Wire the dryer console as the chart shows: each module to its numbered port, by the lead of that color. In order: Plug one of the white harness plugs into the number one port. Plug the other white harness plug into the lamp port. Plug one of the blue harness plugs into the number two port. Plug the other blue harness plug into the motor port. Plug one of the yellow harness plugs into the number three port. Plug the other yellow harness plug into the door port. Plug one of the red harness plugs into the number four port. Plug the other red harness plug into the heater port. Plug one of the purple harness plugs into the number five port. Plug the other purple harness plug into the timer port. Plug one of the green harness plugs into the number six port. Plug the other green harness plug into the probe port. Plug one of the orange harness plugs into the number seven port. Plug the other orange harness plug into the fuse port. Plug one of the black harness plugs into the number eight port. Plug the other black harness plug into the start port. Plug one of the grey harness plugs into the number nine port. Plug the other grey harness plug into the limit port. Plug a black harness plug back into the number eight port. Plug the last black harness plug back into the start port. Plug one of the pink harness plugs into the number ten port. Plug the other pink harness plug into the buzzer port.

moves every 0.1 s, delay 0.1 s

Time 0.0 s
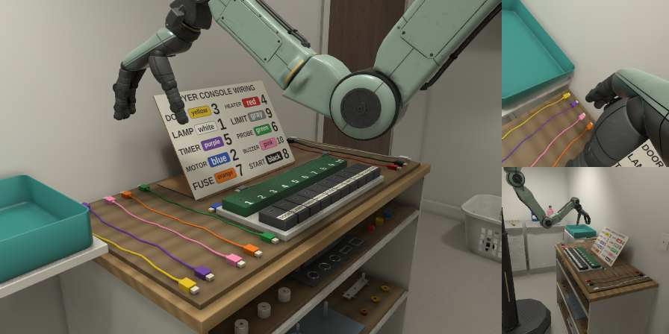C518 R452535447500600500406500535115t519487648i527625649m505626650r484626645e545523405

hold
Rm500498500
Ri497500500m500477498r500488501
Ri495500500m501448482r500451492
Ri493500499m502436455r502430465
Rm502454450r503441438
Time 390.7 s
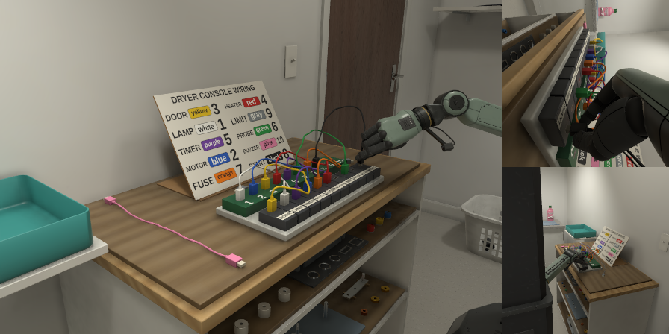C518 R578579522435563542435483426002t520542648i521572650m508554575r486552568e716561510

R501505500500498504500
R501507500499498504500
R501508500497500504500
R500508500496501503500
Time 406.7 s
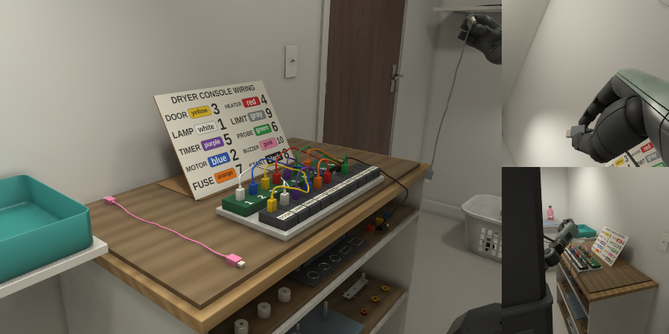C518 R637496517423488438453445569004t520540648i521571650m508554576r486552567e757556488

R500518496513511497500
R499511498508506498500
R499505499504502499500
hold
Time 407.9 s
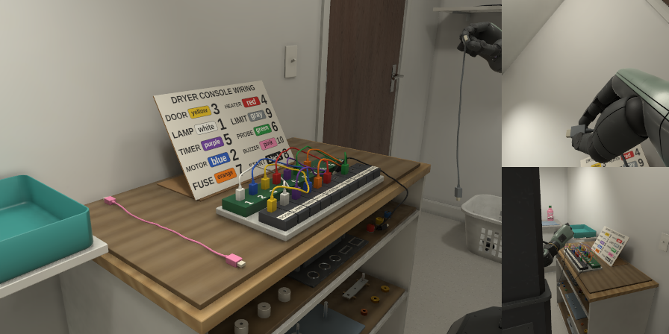C518 R631503509414500448460435565004t520540648i521571650m508554576r486552567e762552481

B551500506
B549500506
B543500505
B533500503
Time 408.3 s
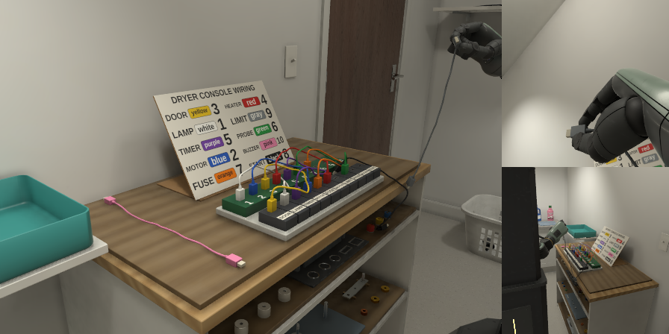C518 R616503489415501447459435564004t520540648i521571650m508554576r486552567e749552465

B521500502
hold
hold
hold
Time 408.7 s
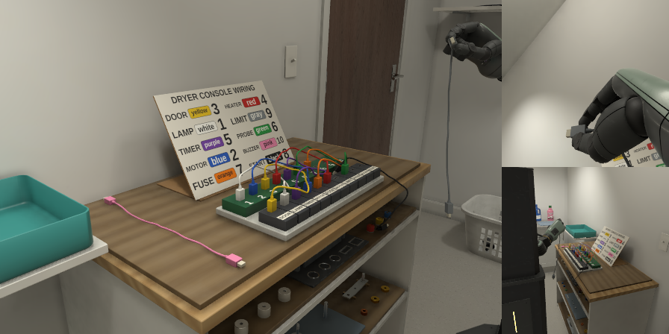C518 R612503483416501446459435564004t520540648i521571650m508554576r486552567e743552457

hold
hold
R499500498
hold
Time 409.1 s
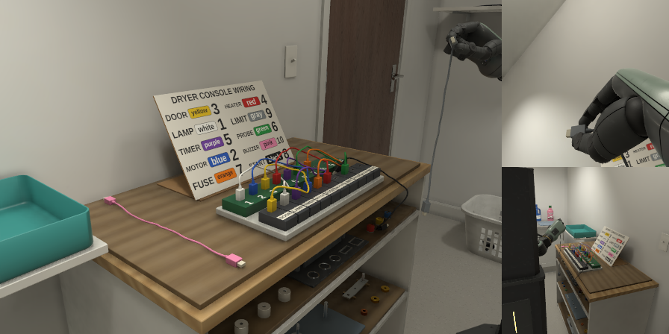C518 R612503483416501446459435564004t520540648i521571650m508554576r486552567e743552457

hold
hold
hold
hold
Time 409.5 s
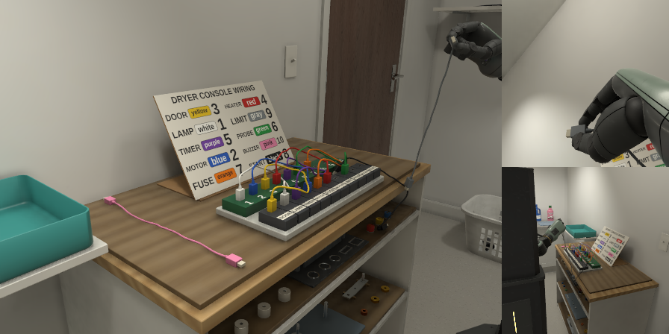C518 R612503483416501446459435564004t520540648i521571650m508554576r487552567e743552457

R499503502499499498500
R497508505497499495500
R494515508495498491500
R491521510493498488500
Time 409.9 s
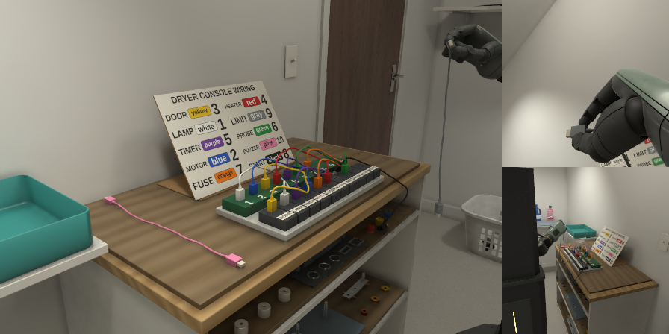C518 R611506485416503445455440566004t520540648i521571650m508554576r486552567e742553457

R490524512491498485500
R490526513489499482500
R488527514490501481500
R486528516491502481500
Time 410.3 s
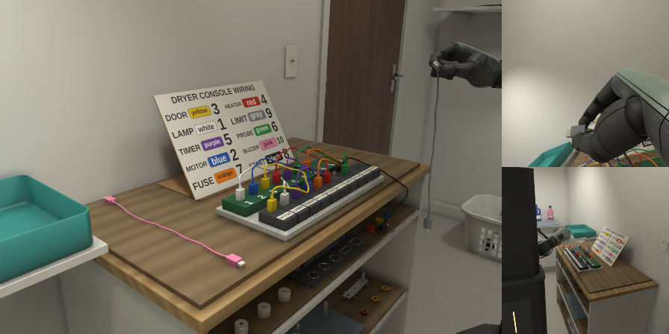C518 R607517490420514442441462572004t520540648i521571650m508554576r486552567e736554456

R482526518497503483500
R476522519506503486500
R471517519517502490500
R467514520525499493500
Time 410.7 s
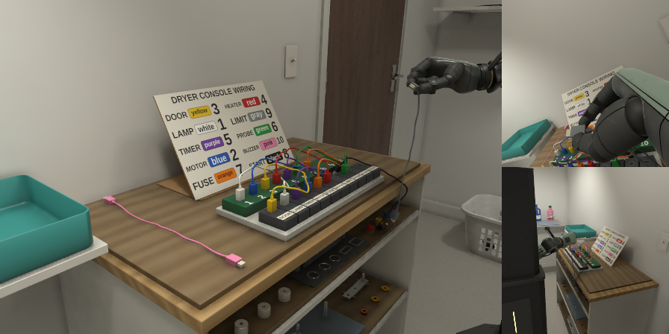C518 R598529498423533445437475574004t520540648i521571650m508554576r486552567e727558463

R464512521529498494500
R463512521531497493500
R462513520531496492500
R461513520530496492500
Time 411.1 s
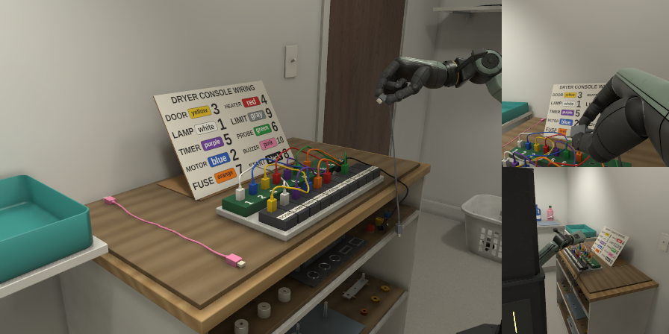C518 R582536508430561463431453555004t520540648i521571650m508554576r486552567e709562476

R462513520530495492500
R464514519530494491500
R469517516529493491500
R474519512529491491500
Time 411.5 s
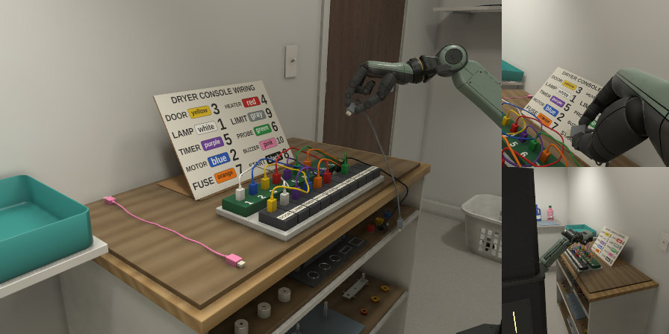C518 R566543518441580490420445525004t520540648i521571650m508554576r486552567e691561486

R481522508529489492500
R487523506528487493500
R491524505527486493500
R492525504526486493500
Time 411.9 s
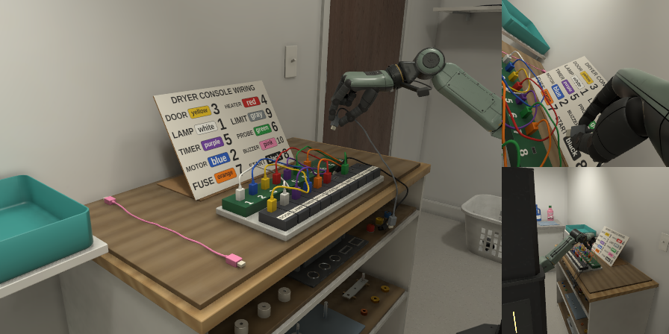C518 R558554523451585517413453487004t520540648i521571650m508554576r486552567e682558489

R492526504524486494500
R492526505520488494500
R493526505514491494500
R494525504507494494500
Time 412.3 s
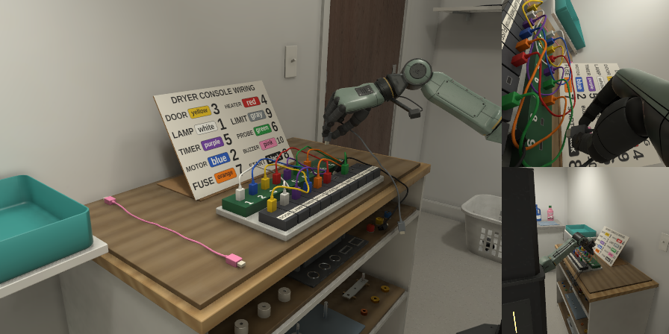C518 R555565526454581536415471457004t520540648i521571650m508554576r486552567e679558490

R496521503503496495500
R497517503500498496500
R499512502499500497500
R500507500499500498500
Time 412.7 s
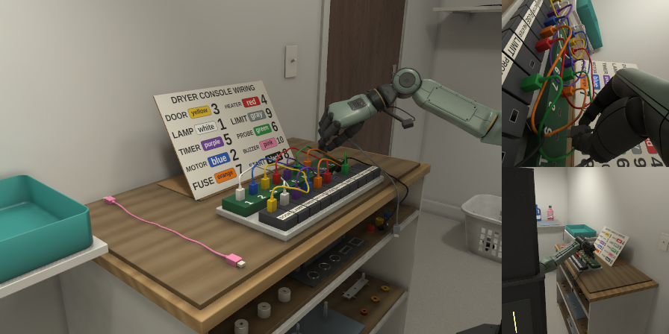C518 R553574527458583537415479451004t520540648i521571650m508554576r486552567e676557491

R500503499
hold
hold
hold
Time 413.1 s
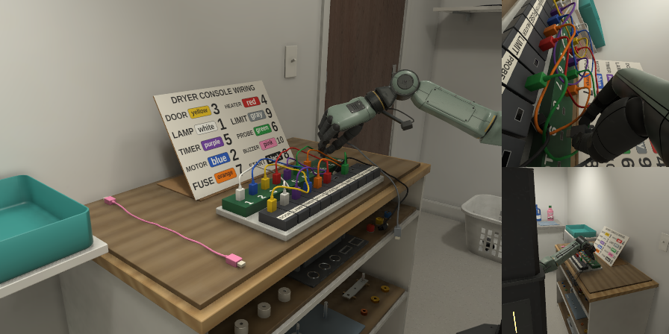C518 R553576527459583537415480451004t520540648i521571650m508554576r486552567e676557491

hold
hold
hold
hold
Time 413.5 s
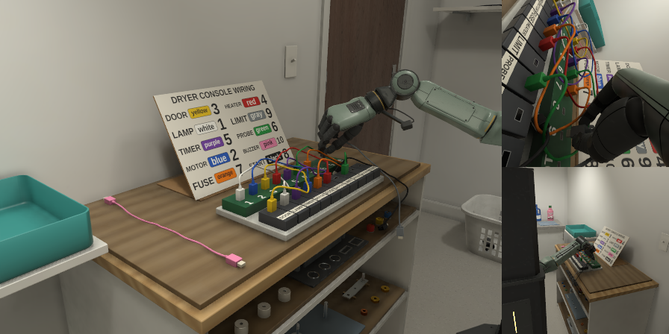C518 R553576527459583537415479451004t520540648i521571650m508554576r486552567e676557491

hold
hold
hold
hold
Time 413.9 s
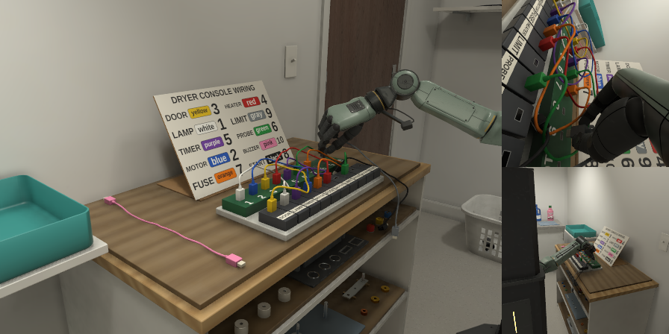C518 R553576527459583537415479451004t520540648i521571650m508554576r486552567e676557491

hold
hold
hold
hold
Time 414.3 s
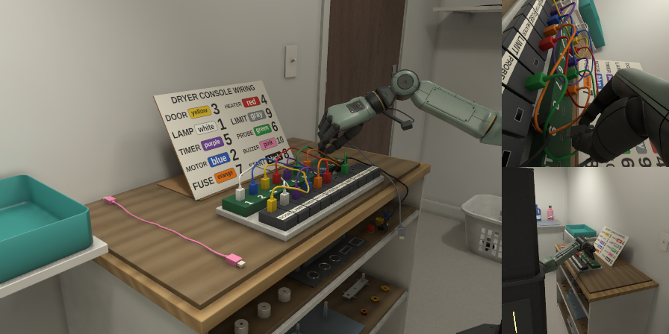C518 R553576527459583537415479451004t520540648i521571650m508554576r486552567e676557491

hold
hold
hold
hold
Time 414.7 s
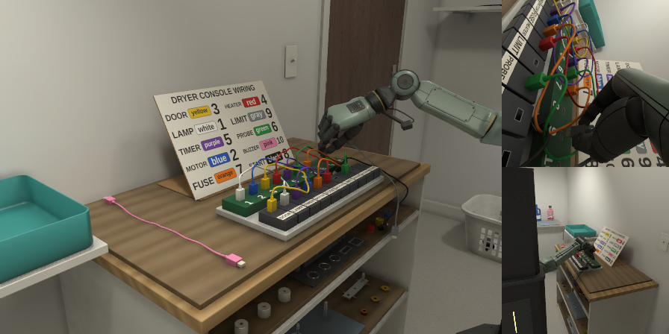C518 R553576527459583537415479451004t520540648i521571650m508554576r486552567e676557491

hold
hold
hold
hold
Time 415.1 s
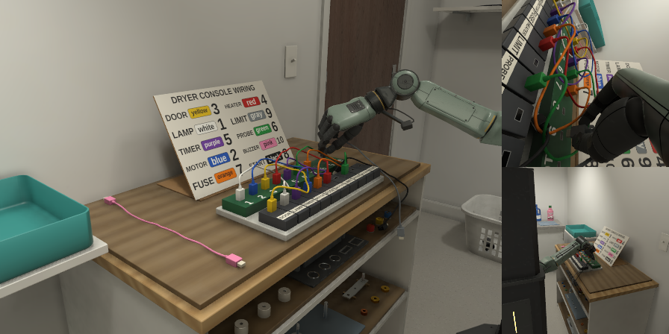C518 R553576527459583537415479451004t520540648i521571650m508554576r486552567e676557491

hold
hold
hold
R500501500501496496500
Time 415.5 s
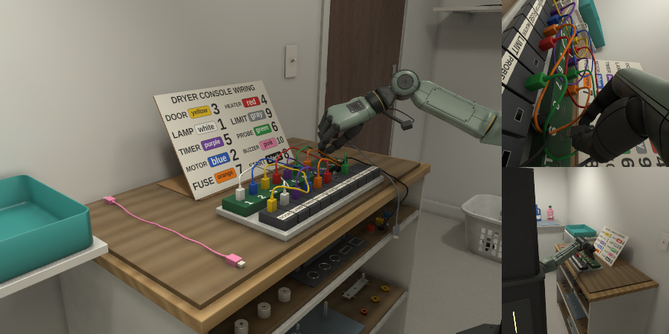C518 R553576527459583537415479451004t520540648i521571650m508554576r486552567e676557491

R501503500501492494500
R500503500500494496500
R500503500500498498500
R500503500
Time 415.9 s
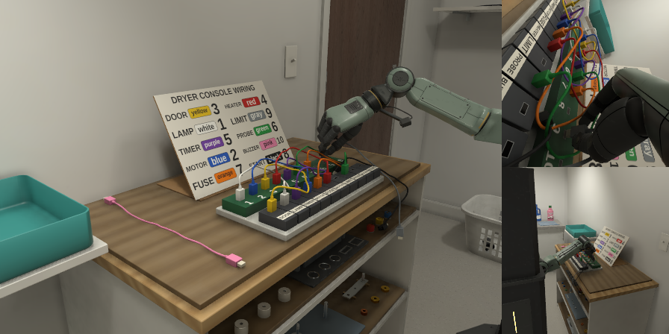C518 R553577527461585535418485445004t520540648i521571650m508554576r486552567e673555493

R500504500500501500500
R500505500499502501500
R500505500499502502500
hold
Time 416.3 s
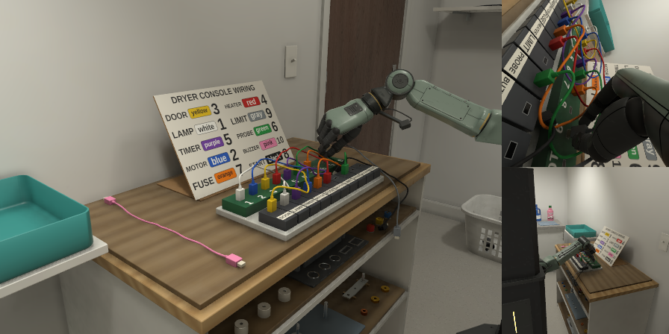C518 R553578527461585535417484446004t520540648i521571650m508554576r486552567e673556493

hold
hold
hold
hold
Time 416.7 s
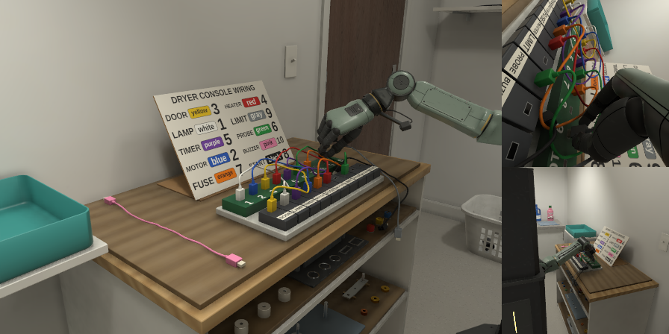C518 R553578527460585535417483447004t520540648i521571650m508554576r486552567e674556493

hold
hold
hold
hold
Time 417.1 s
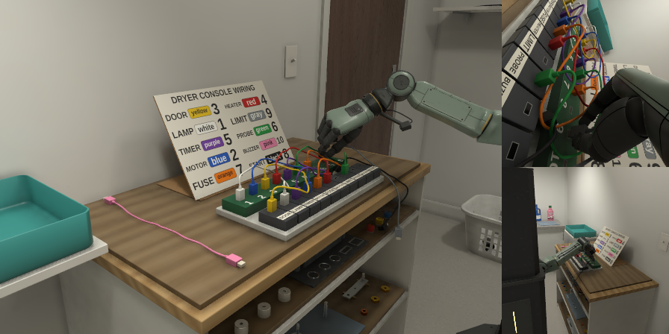C518 R553578527460585535417483447004t520540648i521571650m508554576r486552567e674556493

hold
hold
hold
hold
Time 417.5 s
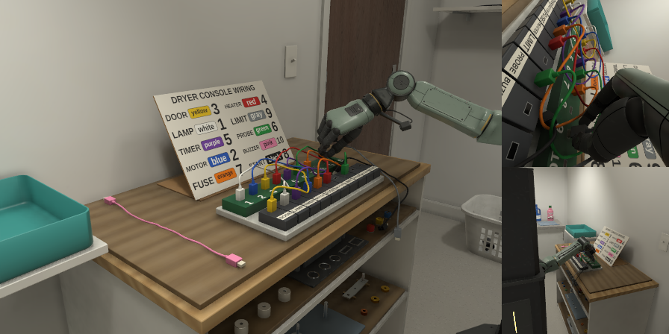C518 R553578527460585535417483447004t520540648i521571650m508554576r486552567e674556493

hold
hold
hold
R500504500500501499500
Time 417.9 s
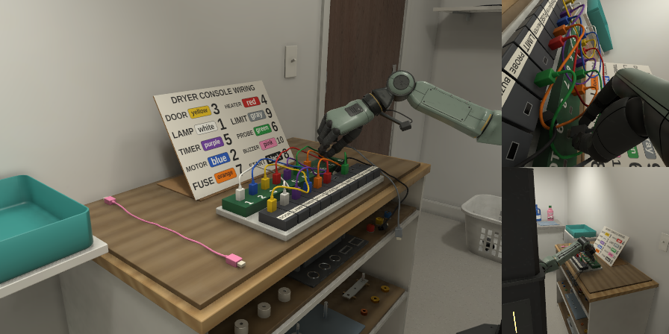C518 R553578527460585535417483447004t520540648i521571650m508554576r486552567e674556493

R500505500501501498500
R500506500
R500508500500501499500
R500509500499502500500
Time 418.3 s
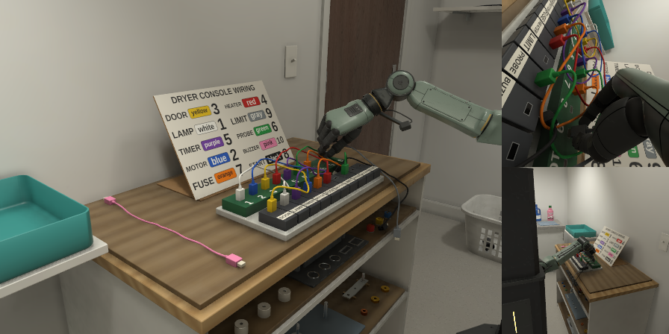C518 R553579527462585536416484448004t520540648i521571650m508554576r486552567e674556493

R500509500499502501500
R500509501499501500500
hold
hold
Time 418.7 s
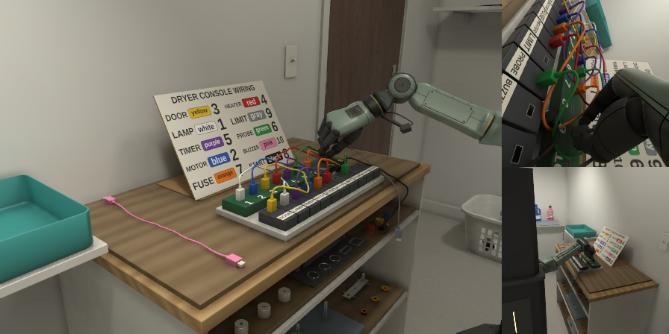C518 R553580527461585536415483450003t518541648i521571650m508554576r486552567e675556492

hold
hold
hold
hold
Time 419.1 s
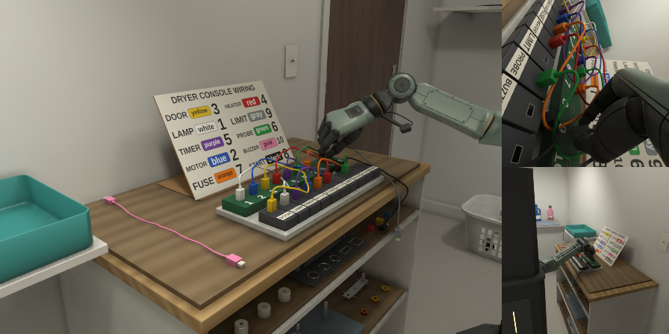C518 R553580527461585536415483450003t518541648i521571650m508554576r486552567e675556492

hold
hold
hold
hold
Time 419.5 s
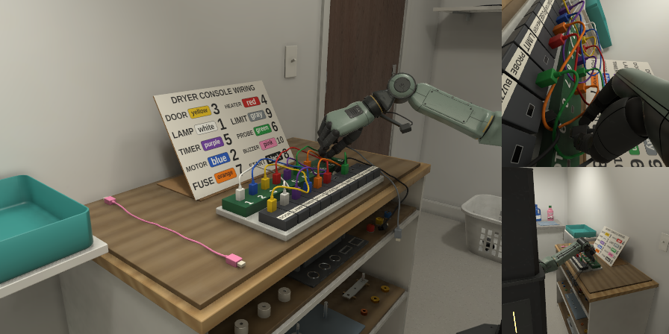C518 R553580527461585536415483450003t518541648i521571650m508554576r486552567e675556492

hold
hold
hold
hold
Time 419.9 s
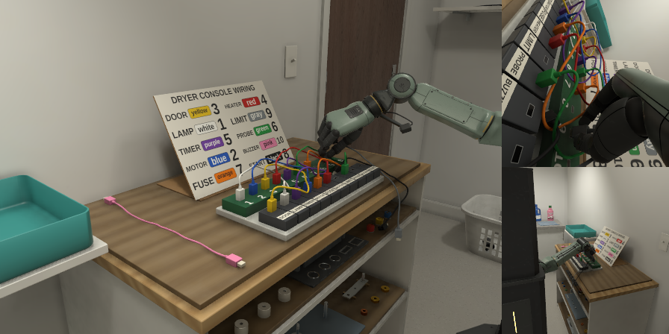C518 R553580527461585536415483450003t518541648i521571650m508554576r486552567e675556492

hold
hold
hold
hold
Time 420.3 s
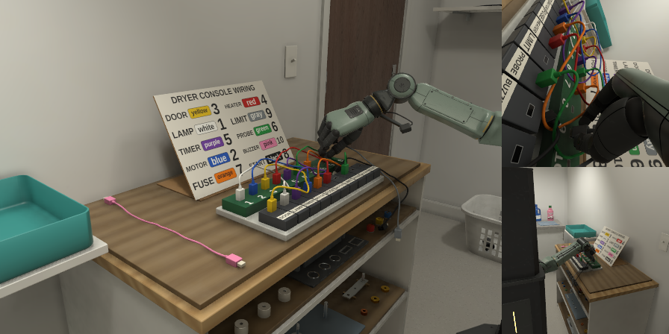C518 R553580527461585536415483450003t518541648i521571650m508554576r486552567e675556492

hold
R500509500502500500500
R500510499503500501500
R500512500502500501500
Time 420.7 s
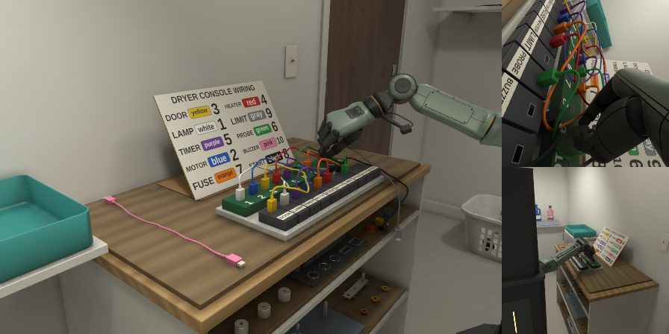C518 R553580527460584537416483449003t517541648i521571650m508554576r486552567e675556492

R500513501
R499514501500500500500
R499515502
R499516502499500500500
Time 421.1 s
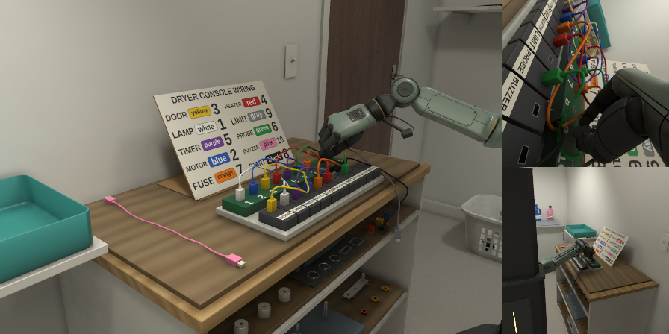C518 R553581527458582538416481449002t514542647i521571650m508554576r486552567e677557491

R500515502
hold
R499513503500500499500
R498513503
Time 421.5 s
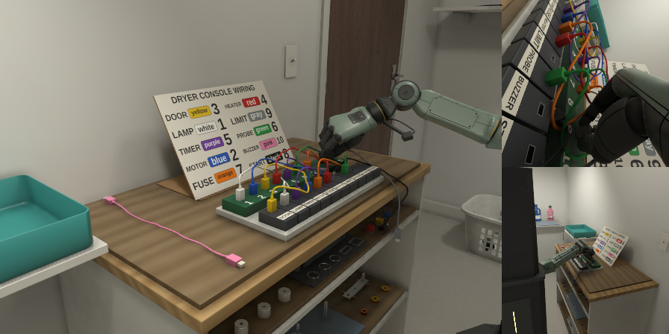C518 R554582527457582538416480449001t513542647i521571650m508554576r486552567e678557491

hold
hold
hold
hold
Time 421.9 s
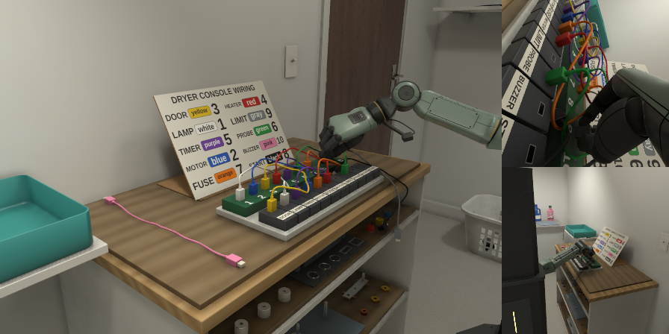C518 R554582527457582538416480449001t513542647i521571650m508554576r486552567e678557490

hold
hold
R499505501t510529489i506468485m500499501r500499501
R499499500t509518495i504480492m500498504r500498504
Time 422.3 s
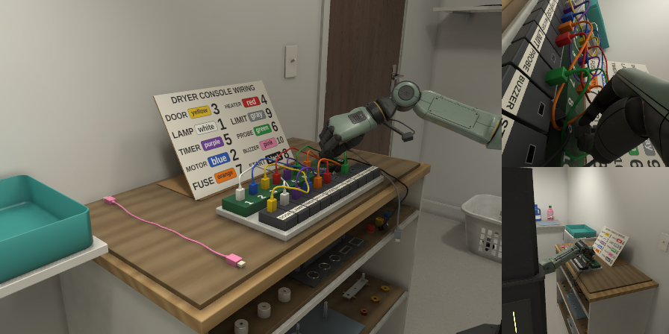C518 R554582527457582538416480449001t513542647i521571650m508554576r486552567e678557490

R498498500t507502500i500497498m500496507r500497509
Rt505494501i498506500m500499511r500500508
Rt505494501i498507500r500499507
R500500499t505495501i498507501r500499505
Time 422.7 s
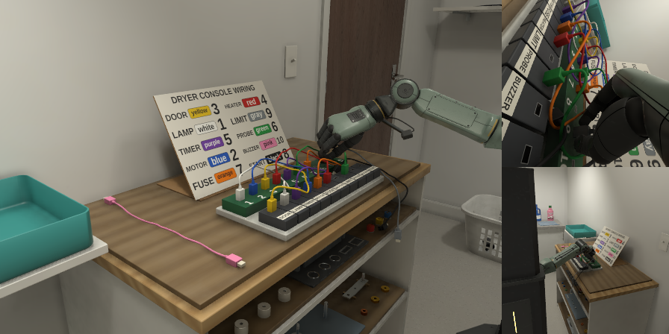C518 R554581527458582538416481449006t517537648i521574650m508551585r487550576e678557491

R501498498i499505500m500501503
R503496497500500501500
R507490495501500503500
R510482492503499505500t499500500
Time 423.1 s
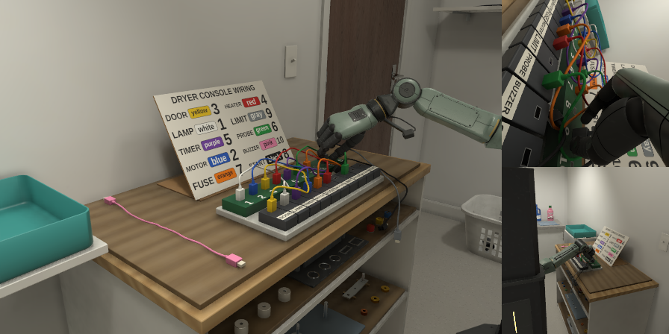C518 R554580526457582538416480449013t521534649i520579650m508553590r487548580e678558490

R513474488505498508500t499501500i500500501
R516468486506497510500
R521466485507497511500t499501500i500498500
R525468484509497511500
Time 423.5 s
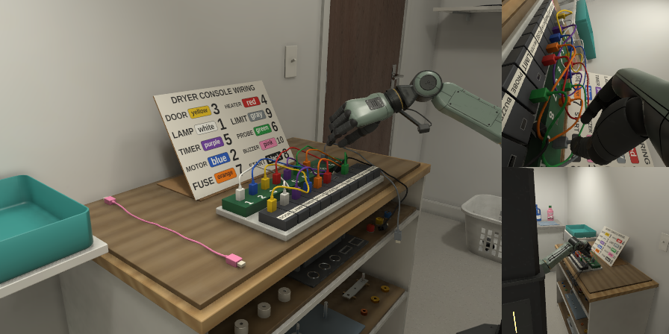C518 R560567521446573543421474445012t520535649i520580651m508553590r487548580e687560486

R531481483508498508500
R538497483507498505500i500499500
R545514483506499501500
R551526484504499498500
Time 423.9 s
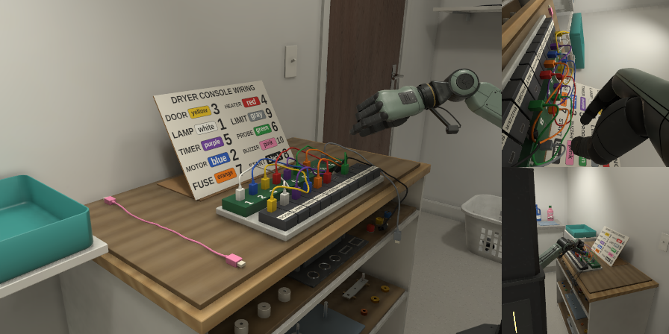C518 R575561513437561548426472439011t519535649i520578650m508553590r487548580e704562479

R554532484504499496500
R554533484504500495500
R552534484503500494500
R548536485503499493500
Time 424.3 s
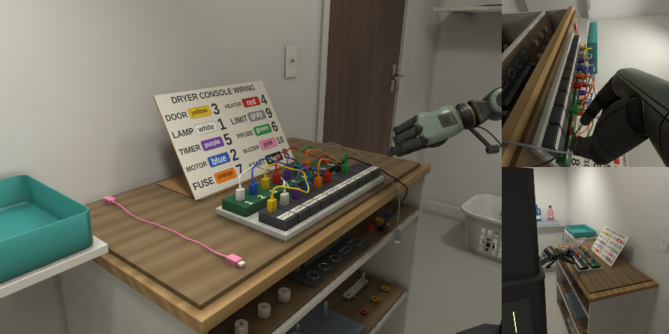C518 R599574506440562551425480437011t519535649i520578650m508553590r487548580e729559469

R540538488503499493500
R530541490502499492500
R518544493501498492500
R509546496502498493500
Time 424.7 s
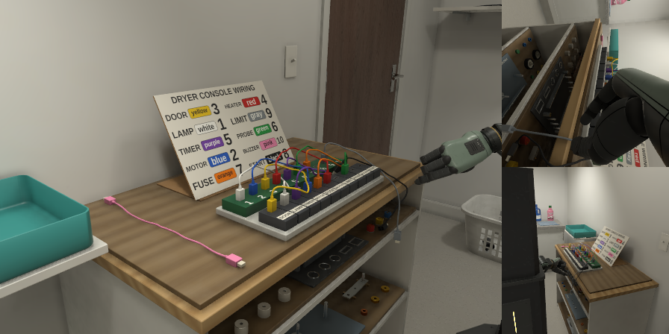C518 R615591501446566553425491435011t519535649i520578650m508553590r487548580e746552462

R504543497502498494500
R503536497501498495500
R502526498500498496500
R501516499500498497500
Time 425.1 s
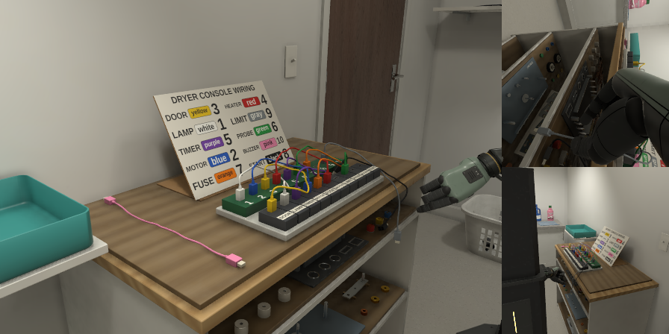C518 R617609500450569553426498432011t519535649i520578650m508553590r487548580e745552463

R500507500
R500502500
hold
hold
R499500499499501499500t500497500i500503500
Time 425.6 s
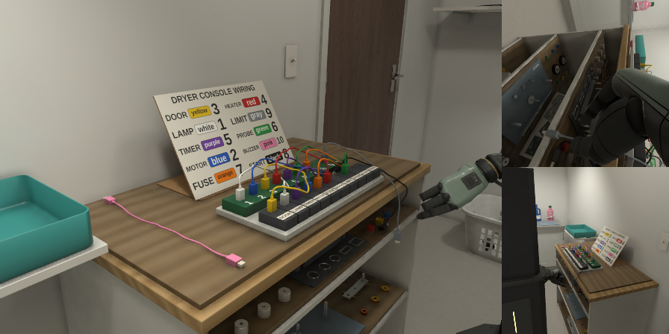C518 R617612500451570552427500431011t519535649i520578650m508553590r487548580e744553463

R497500499498503497500
R494501499497504494500
R493502498496506492500
R492502497496509492500
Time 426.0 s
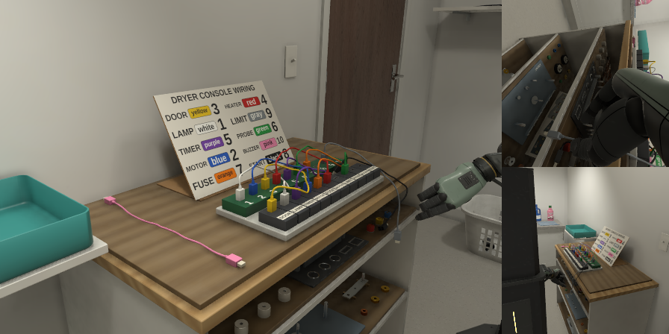C518 R616613499456573552425501434015t519532649i521580650m508553590r487548580e742554466

R491502497497511492500
R490501497497513492500
R490502497498514493500
R491502497499515495500
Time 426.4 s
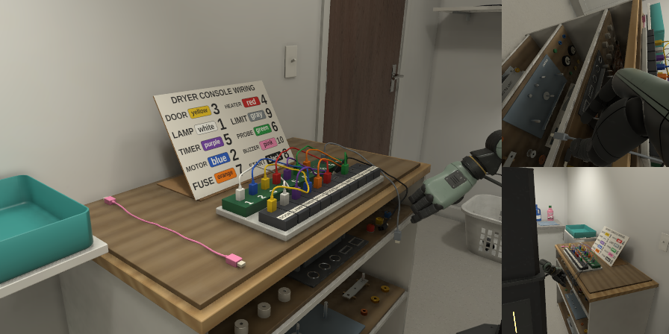C518 R613614498474580554416508447016t519532649i521580650m508553590r487548580e736557473

R491502497501517497500
R491503496502518499500
R491503496503519501500
R491503496504520503500
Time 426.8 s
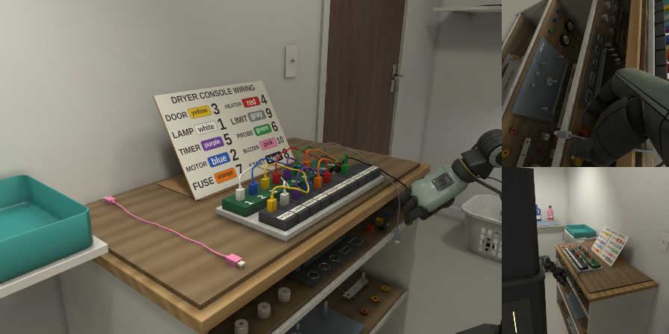C518 R610615497493581558406513470016t519532649i521580650m508553590r487548580e727559479

R491503496505520505500
R491504496506520508500
R492504497508520511500
R493504497509518513500
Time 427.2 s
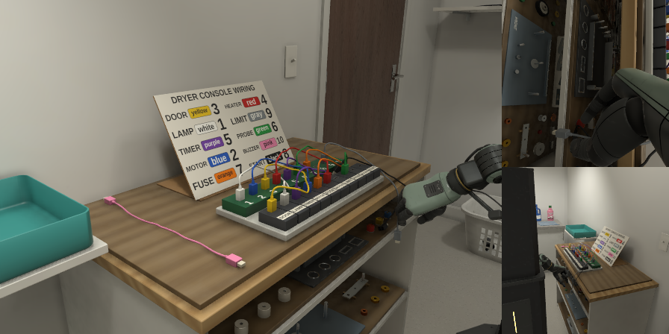C518 R606616496505576565400506501016t519532649i521580650m508553590r487548580e717561481

R493505497510516515500
R494509500510514513500
R496513503509510510500
R498515506506507505500
